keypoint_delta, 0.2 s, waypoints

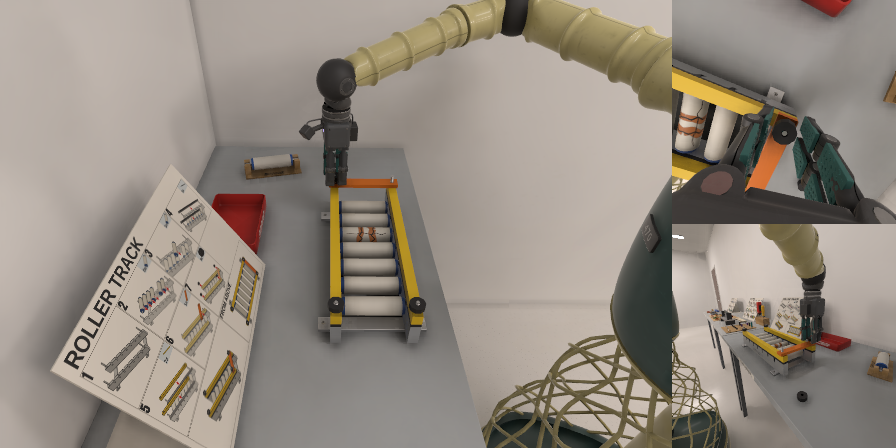R 7 546 868, 0 100 1, -12 -1 99, 37. Base. Camera 665, 1 63 77, 100 -2 0

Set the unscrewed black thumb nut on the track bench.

R500499501475500500526501495 B500500500
